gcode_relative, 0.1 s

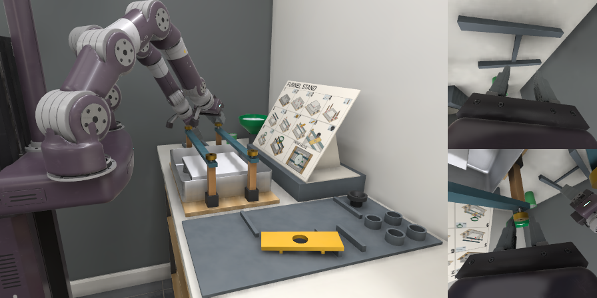R 473 281 182, 51 58 -63, -75 66 0, 29. L 425 490 79, 45 36 -82, -16 93 33, 50. Base. Camera 192 -804 406, 26 92 -30, 96 -27 -1

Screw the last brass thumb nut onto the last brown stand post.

T1 G91 G1 X0.0 Y0.0 Z0.0 A0.0 B0.0 C0.0 S0.1
